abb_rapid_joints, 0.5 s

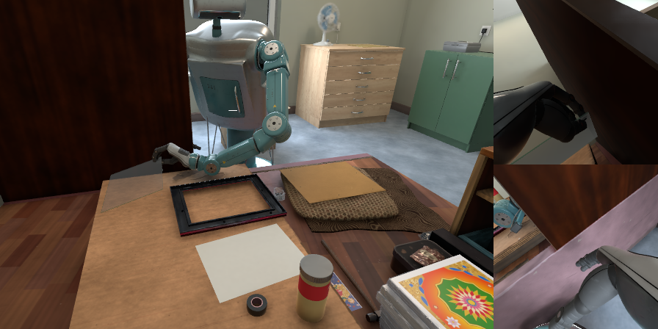R joints -14 36 -20 123 44 -31 44, 308 -102 30, -20 81 -54, 91 -4 -40, 96, tips 15 -12 123, 21 106 124, 4 106 125. L joints 66 24 -89 78 43 37 6, 555 -77 119, 32 -83 -47, -24 40 -88, 0, tips 18 -40 122, 26 -51 123, 5 -52 123. Torso joints 15. Camera 1338 709 616, -80 -41 -44, -46 89 2
T_ROB_R: MoveAbsJ [-14.3,36.0,-20.2,123.2,44.4,-30.7,44.4], vmax, fine, tool0;
T_ROB_R: g_MoveTo 96.0;
T_ROB_R: Set_thumb [15.0,-12.0,123.1];
T_ROB_R: Set_index [21.2,105.6,124.3];
T_ROB_R: Set_middle [4.0,106.3,125.3];
T_ROB_L: MoveAbsJ [65.8,24.2,-89.4,77.6,42.8,36.6,6.1], vmax, fine, tool0;
T_ROB_L: g_MoveTo 0.0;
T_ROB_L: Set_thumb [17.6,-39.7,122.2];
T_ROB_L: Set_index [25.6,-51.0,123.1];
T_ROB_L: Set_middle [4.7,-51.9,122.8];
Set_torso [15.2];

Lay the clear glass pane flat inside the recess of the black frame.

T_ROB_L: MoveAbsJ [77.8,20.5,-98.9,67.6,33.7,51.1,23.1], vmax, fine, tool0;
T_ROB_L: Set_thumb [18.9,-65.0,109.9];
T_ROB_L: Set_index [20.0,-34.9,115.0];
T_ROB_L: Set_middle [4.7,-49.2,121.5];
